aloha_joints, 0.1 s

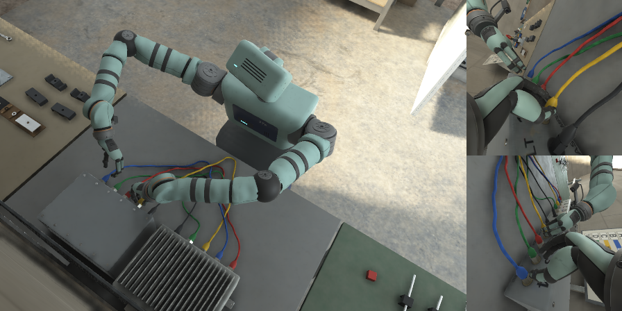R joints 111 98 -95 106 -64 47 93, 567 -312 100, 47 -7 -88, 15 99 0, 34, tips 13 16 105, 20 63 105, 5 62 105. L joints 119 20 -92 61 -70 49 124, 590 -170 58, 26 -3 -96, 8 100 -1, 12, tips 17 -28 104, 21 -53 106, 6 -52 106. Torso joints 139. Base. Camera 877 270 1141, -49 -22 -85, -54 84 9
[2.077, 0.341, -1.608, 1.056, -1.224, 0.848, 2.167, 0.15, 0.017, -0.028, 0.104, 0.021, -0.053, 0.106, 0.006, -0.052, 0.106, 1.935, 1.714, -1.664, 1.847, -1.123, 0.828, 1.626, 0.42, 0.013, 0.016, 0.105, 0.020, 0.063, 0.105, 0.005, 0.062, 0.105, 0.139, 0.000, 0.000, 0.000]

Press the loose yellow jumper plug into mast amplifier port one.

[2.057, 0.338, -1.585, 1.025, -1.206, 0.890, 2.067, 0.00, 0.020, -0.067, 0.077, 0.015, -0.026, 0.093, 0.003, -0.027, 0.092, 1.936, 1.713, -1.664, 1.847, -1.124, 0.829, 1.628, 0.42, 0.013, 0.016, 0.105, 0.020, 0.063, 0.105, 0.005, 0.062, 0.105, 0.139, 0.000, 0.000, 0.000]
